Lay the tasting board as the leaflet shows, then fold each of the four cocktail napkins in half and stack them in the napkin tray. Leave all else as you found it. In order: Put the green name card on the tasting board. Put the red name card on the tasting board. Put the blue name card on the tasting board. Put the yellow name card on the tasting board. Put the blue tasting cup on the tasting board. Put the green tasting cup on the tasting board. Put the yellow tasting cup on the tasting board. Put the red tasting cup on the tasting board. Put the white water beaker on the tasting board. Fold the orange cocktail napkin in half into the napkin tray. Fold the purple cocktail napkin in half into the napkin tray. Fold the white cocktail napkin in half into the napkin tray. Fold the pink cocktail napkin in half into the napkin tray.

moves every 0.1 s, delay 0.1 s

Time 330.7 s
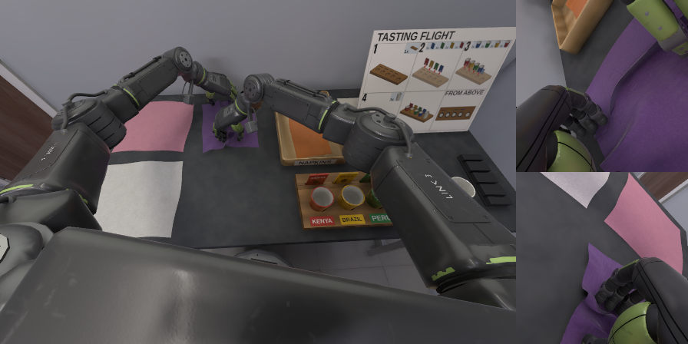C560 R475631356505599509400505502037t515521624i521574625m504572625r487573622l472575609e551569304 L463630401491595531401495486055t515489624i521420625m504418626r488417622l472415609e417573316 E510560

R501487498i500499500 L502488498i500498500
R501486498 L502486498
R502487498t500505500i500494500m500494500r500494500l500494500 L501487498t500494500i500506500m500506500r500506500l500506500
R503489499i500489500m500490500r500490500l500490500 L502490499t500488500i500512500m500512500r500512500l500512500
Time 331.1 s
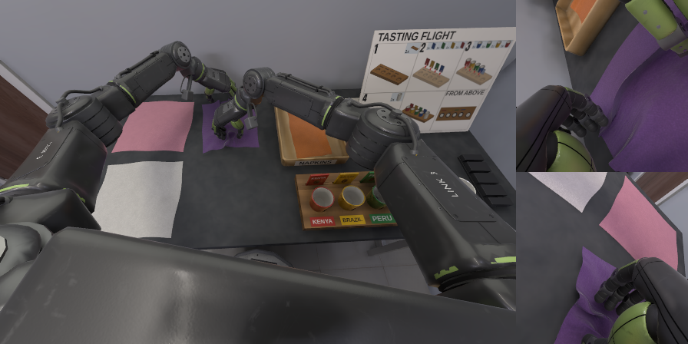C560 R475626356505599509400505502036t515522624i521573625m504572625r487573622l472575609e553567304 L464625401491594532401495486055t515489624i521419625m504418626r488418622l472415609e415571316 E510560

R505492500t500505500i500495500m500495500r500495500l500495500 L505493499500501500500t500488500i500512500m500513500r500512500l500512500
R509495500500499499500t500504500i500494500m500495500r500495500l500495500 L508495499t500489500i500511500m500513500r500512500l500512500e506496504
R511498499t500504500 L510497500500501501500t500491500i500506500m500506500r500505500l500505500e509495505
R512499499500499499500t500504500 L511498500500501501500t500501500i500502500m500501500r500506500l500505500
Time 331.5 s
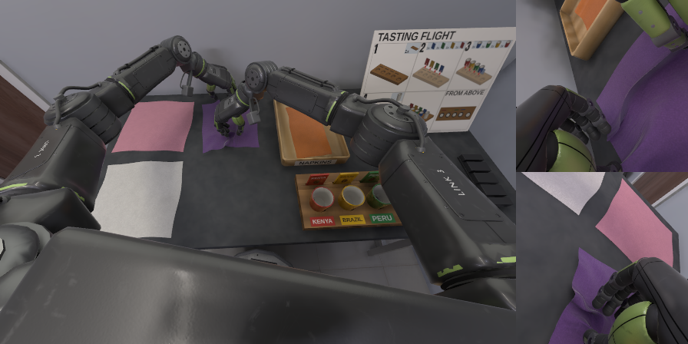C560 R478623357506599509400506502022t515528624i521564626m504564625r487564622l472566609e555566304 L466623401491594531401495487026t515475624i521434626m504434626r488432622l472431609e417569317 E510560

R512499499500498499500t500509498i500495499m500497499 L512499499500502501500t501491497i499507498m500504498r500503500
R512499500t500501500i500499500m500499500 L511499499t500497500i500501500m500502500
R512499500500499499500t499500500 L511499500500501501500t501489498i500506499m500504499
R512499499500499498500t500498501i500502500m500501500 L511499500500501501500t502479493i500511496m500506498
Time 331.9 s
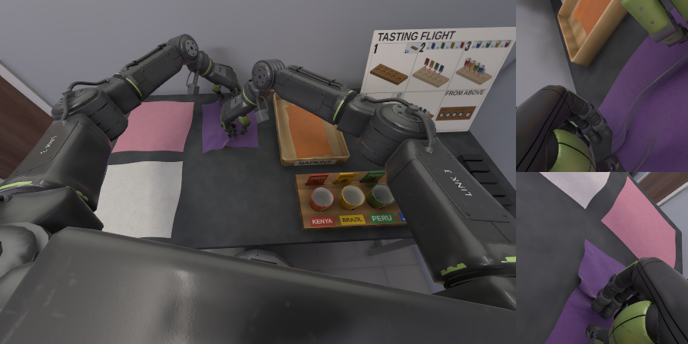C560 R483624357507599509400507500013t515533624i521561625m504561625r487563622l472565609e558566304 L471624401490594531401493489016t516469623i521438625m504437625r488436622l472434609e421569319 E510560

R512499500501499498500 L512499499t499502501i500498500m500499500
R512499500501498499500 L512499499501501501500
R512499499500498499500 L511499500501502501500
R511501499 L509500499
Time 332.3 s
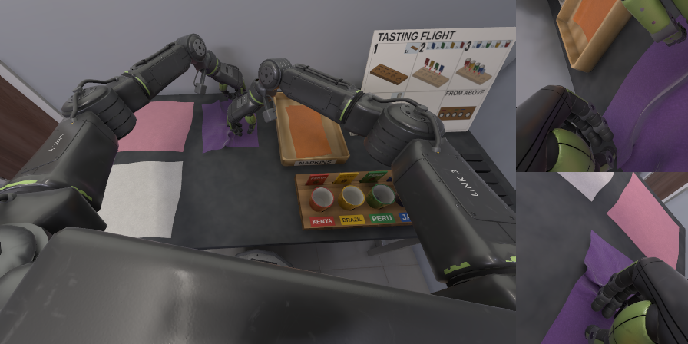C560 R488624358509599510400509497015t515532625i521562625m504562625r487563622l472565609e561566304 L475624402490594532401492491015t515467624i521438625m504437625r488436622l472434609e425569320 E510560

R508503500500499499500 L507502499500501500500
R505506499e497501501 L504506499
R502508499e497501500 L503508498
R501508499 L501507498
